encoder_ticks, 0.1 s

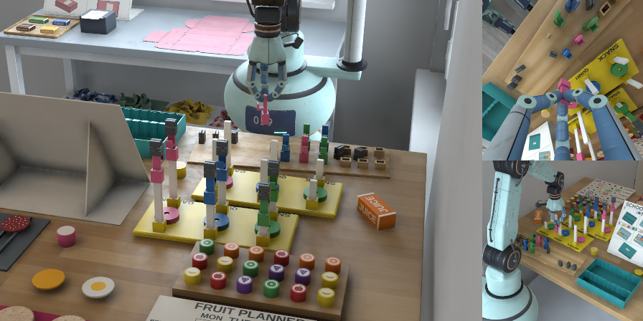R joints -7 7 115 -1 50 -9, 397 44 193, 1 0 -100, 96 29 1, 4, tips 0 -9 146, 9 5 145, -10 5 146. Torso joints 291. Base. Camera 1990 338 862, -87 -19 -46, -22 98 1
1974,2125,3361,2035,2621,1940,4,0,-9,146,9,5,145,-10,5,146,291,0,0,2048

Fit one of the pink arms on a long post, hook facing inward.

1992,2151,3299,2033,2652,2156,0,0,-1,141,-4,0,138,3,-1,138,291,0,0,2048
